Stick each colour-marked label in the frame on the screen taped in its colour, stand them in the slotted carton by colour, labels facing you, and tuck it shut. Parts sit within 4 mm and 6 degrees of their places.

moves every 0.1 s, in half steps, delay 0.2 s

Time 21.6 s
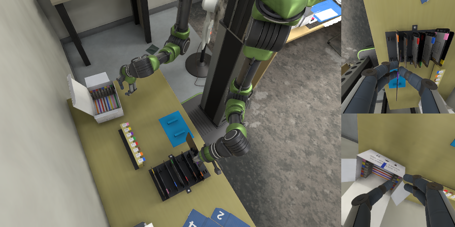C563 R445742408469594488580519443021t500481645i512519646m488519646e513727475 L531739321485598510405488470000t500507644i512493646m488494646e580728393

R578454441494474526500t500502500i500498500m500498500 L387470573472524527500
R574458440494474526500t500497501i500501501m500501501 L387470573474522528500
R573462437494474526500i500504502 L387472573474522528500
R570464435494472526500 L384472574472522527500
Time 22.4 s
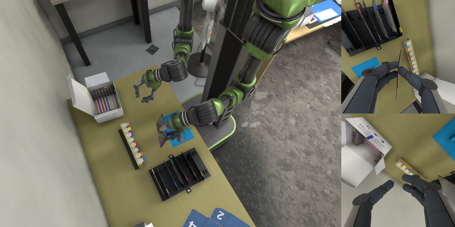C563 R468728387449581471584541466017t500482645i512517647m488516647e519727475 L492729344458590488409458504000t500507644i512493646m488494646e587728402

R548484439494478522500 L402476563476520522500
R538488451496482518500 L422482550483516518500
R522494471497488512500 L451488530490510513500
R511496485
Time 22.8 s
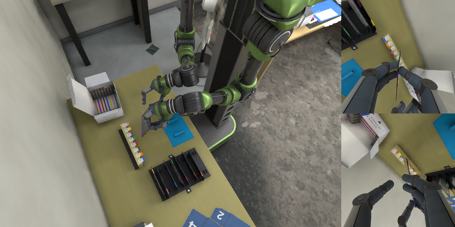C563 R476725376443573462582551475017t500482645i512517647m488516647e521727473 L475726354446582482416449520000t500507644i512493646m488494646e587728400

L492496507
hold
hold
hold
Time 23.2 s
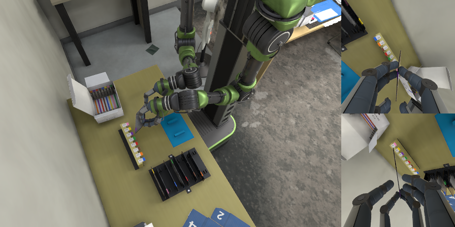C563 R477725374442571460581553477017t500482645i512517647m488516647e521727473 L472725356443580481418447523000t500507644i512493646m488494646e586728399

R495508497
R485516493501500498500
R477526487
R473530483t500503500i500496500m500496500
R474530484t500504500i500495500m500495500
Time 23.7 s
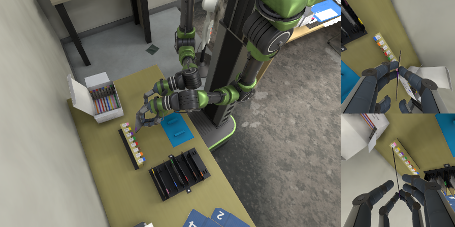C563 R476727373443571460582553477017t500482645i512517647m488516647e521727472 L472725356443580481418447523000t500507644i512493646m488494646e586728399

R482524487i500495500m500495500
R488514492t500504500i500495500m500495500
Rt500504500i500495500m500495500
R499502502t500504500i500495500m500495500
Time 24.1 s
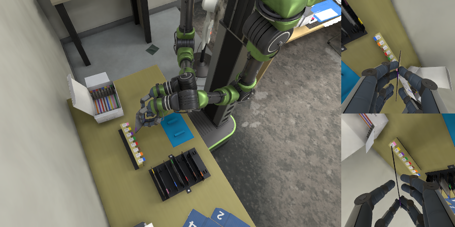C563 R472731371443572460582553477010t500486645i512513647m488512647e520727471 L472725356443580481418447523000t500507644i512493646m488494646e586728399

Rt500504500i500494500m500495500
Rt500504500m500496500
Rt500503499i500497499m500497499
Rt500509495i500494496m500493496
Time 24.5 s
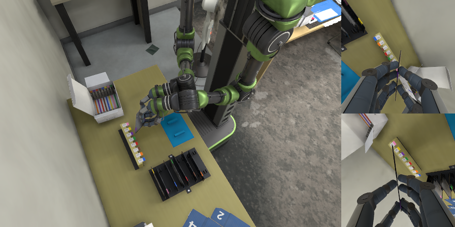C563 R472732370443572460582553477001t500489645i512507647m488508647e520727471 L472725356443580481418447523000t500507644i512494646m488494646e586728399

Rt500515492i500489494m500488494
Rt500515492i500488494m500488494 Lt500491496i500509496m500509496
Rt500515493m500488494 Lt500501500i500501500m500501500
Lt500502500i500499500m500499500
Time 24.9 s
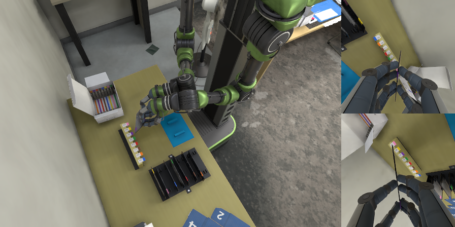C563 R472732370443572460582553477000t500491644i512506646m488506646e520727471 L472725356443580481418447523000t500507644i512494646m488494646e586728399

Rt500514493 Lt500502500i500497500m500497500
Rm500488494 Lt500503500i500496500m500496500
Lt500505500i500493500m500494500
Li500495500
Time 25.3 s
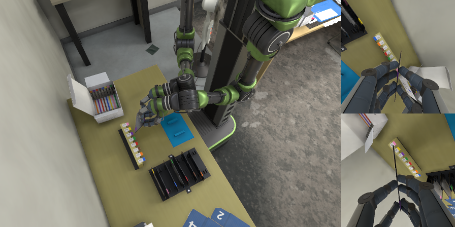C563 R472732370443572460582553477000t500492644i512506646m488506646e520727471 L472725356443580481418447523002t500510645i512491647m488491647e586728399

hold
hold
Lt500501501
L505496504
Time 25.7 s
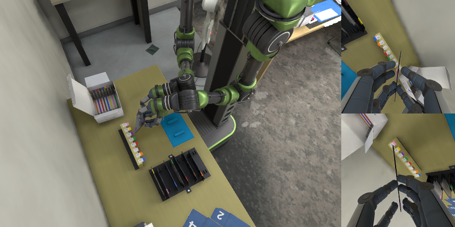C563 R472732370443572460582553477000t500492644i512506646m488506646e520727471 L472725356443580481418447523012t500515645i512486647m488486647e586728399

L509488504
R499498506 L515480505496502498500
R495498515 L522472506492504498500
R485498533 L523474506486506496500
R472498555499500497500 L522480504478510494500
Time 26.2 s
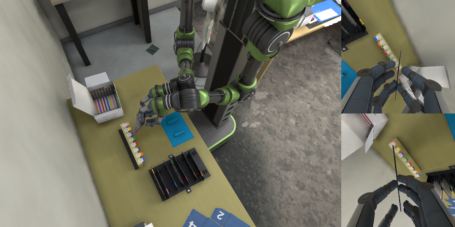C563 R472732371443572460582553477000t500492644i512506646m488506646e520727471 L474723356443580481418447524013t500516646i512486647m488486647e587728400

R462498573500500496500 L519492502471514491500
R458498582499500493500 L514504498464516488500
R458498580499498493500 L509512495458518487500
R460496576498498490500 L506516496456520486500
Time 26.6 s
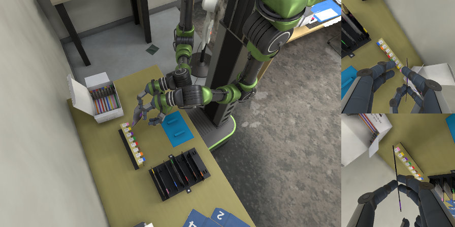C563 R466732381445573460583551477000t500492644i512506646m488506646e520728480 L477721356445579473418456537013t500516646i512486647m488486647e588728400

R464496569499498488500 L506518496456522486500
R464494563499498484500 L505520498456522486500
R465494556499496482500 L505522498456522486500
R467494553499496479500 L503524499454520485500
